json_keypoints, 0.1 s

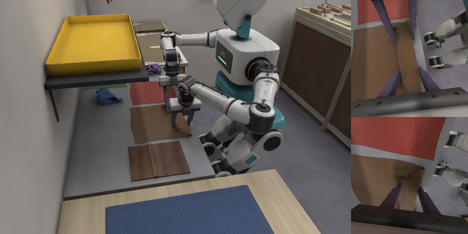R 395 50 22, 0 35 -94, -100 2 0, 58. L 393 179 21, 0 -34 -94, -100 1 -1, 60. Base. Camera 657 1172 756, -19 -80 -56, -97 22 1
{"right": {"points": [394.7, 7.9, 134.0, 434.4, 49.4, 21.5, 356.0, 50.6, 21.6]}, "left": {"points": [392.4, 219.8, 133.4, 352.7, 179.1, 20.4, 432.9, 178.3, 21.0]}, "base": [0.0, 0.0, 0.000]}

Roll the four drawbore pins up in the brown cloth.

{"right": {"points": [391.7, 7.7, 131.8, 429.6, 48.6, 19.3, 355.2, 50.3, 19.5]}, "left": {"points": [388.7, 219.3, 131.9, 349.7, 179.0, 19.2, 426.1, 177.6, 19.1]}}
